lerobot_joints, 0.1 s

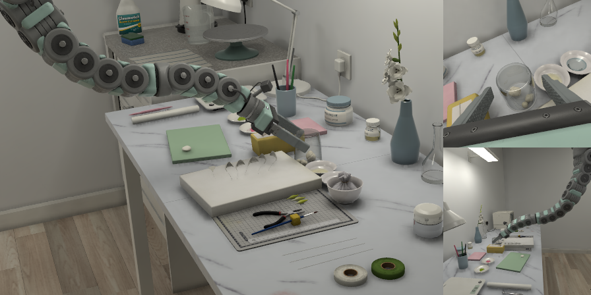R joints -14 8 12 14 -2 -12 -149, 816 -121 69, 75 -23 -61, -30 -95 0, 97. Torso joints 511. Base. Camera 42 -1822 829, 28 88 -38, 94 -33 -7
{"j1.pos": -13.9, "j2.pos": 8.5, "j3.pos": 12.2, "j4.pos": 13.7, "j5.pos": -2.0, "j6.pos": -11.5, "j7.pos": -148.7, "grip.pos": 88, "t1.pos": 510.9, "forward.pos": 0.0, "left.pos": 0.0, "turn_left.pos": 0.0}

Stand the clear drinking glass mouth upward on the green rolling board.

{"j1.pos": -14.8, "j2.pos": 10.6, "j3.pos": 12.1, "j4.pos": 10.2, "j5.pos": -2.9, "j6.pos": -8.9, "j7.pos": -149.8, "grip.pos": 88, "t1.pos": 511.0, "forward.pos": 0.0, "left.pos": 0.1, "turn_left.pos": 0.0}
